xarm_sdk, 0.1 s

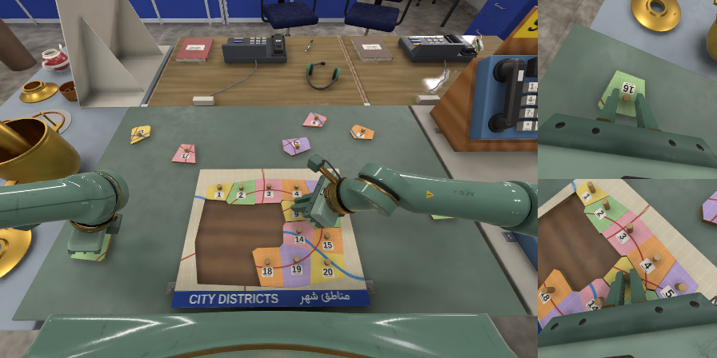R 387 -73 34, 26 51 -82, 89 -45 1, 11. L 303 403 28, -10 56 -82, 99 17 -1, 28. Base. Head 0 57. Camera 160 0 500, 54 0 -84, 0 -100 0
right.set_servo_cartesian([386.5, -72.9, 33.5, 179.6, -35.0, 63.2])
right.set_gripper_position(85)
left.set_servo_cartesian([303.2, 402.8, 27.9, -179.6, -35.0, 99.6])
left.set_gripper_position(220)
base.move(0.0, 0.0, 0.0)
head.move(-0.1, 57.0)

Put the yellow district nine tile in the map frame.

right.set_servo_cartesian([385.9, -72.9, 33.1, 179.5, -34.9, 63.3])
right.set_gripper_position(224)
left.set_servo_cartesian([302.5, 402.9, 28.5, -180.1, -34.9, 99.9])
left.set_gripper_position(3)
base.move(-0.1, 0.0, 0.0)
